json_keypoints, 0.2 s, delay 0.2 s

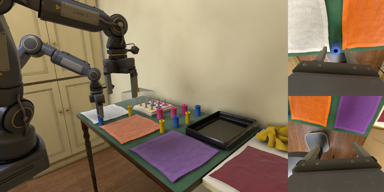R 339 -438 259, 0 0 -100, 0 -100 0, 110. L 488 -113 67, 0 0 -100, -45 -89 0, 60. Base. Camera -112 -876 412, 77 58 -27, 58 -81 -7
{"right": {"points": [339.7, -438.5, 379.1, 339.5, -373.2, 259.3, 339.5, -503.2, 259.0]}, "left": {"points": [487.8, -113.4, 186.9, 469.8, -148.8, 66.8, 505.6, -77.7, 66.9]}, "base": [0.0, 0.0, 0.000]}

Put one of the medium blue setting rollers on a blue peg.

{"right": {"points": [339.4, -438.3, 379.2, 339.3, -373.2, 259.2, 339.3, -503.2, 259.1]}, "left": {"points": [487.8, -113.2, 162.4, 471.0, -145.8, 42.4, 504.1, -80.1, 42.5]}}
